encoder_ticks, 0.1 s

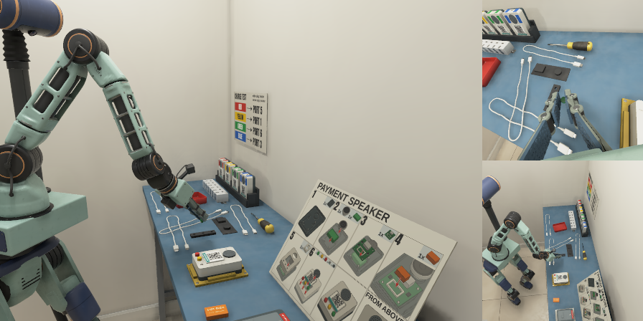R joints -33 30 -16 130 -73 -40 -147, 440 296 924, 25 64 -72, 93 -36 0, 11. Torso joints 369. Base. Camera 898 -672 1348, -30 93 -22, 95 31 0
1674,2390,1869,3531,1216,1587,375,11,369,0,0,2048

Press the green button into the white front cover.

1729,2398,1825,3512,1125,1534,394,0,369,0,0,2048
